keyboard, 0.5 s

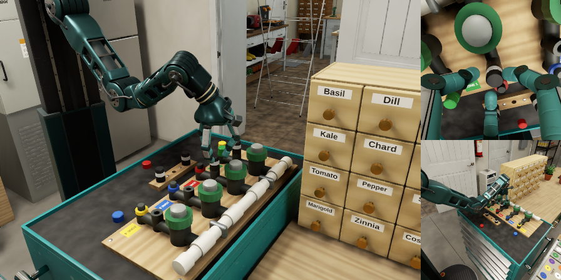R -3 414 798, 0 100 -1, -99 0 -11, 36, tips 0 -26 153, 23 13 152, -22 13 152. Base. Camera 504, -2 42 91, 100 4 0

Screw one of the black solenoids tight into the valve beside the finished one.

> a2 f2 s1 q18 x10 thumb 0 6 -1 index -4 -2 0 middle 4 -3 -1
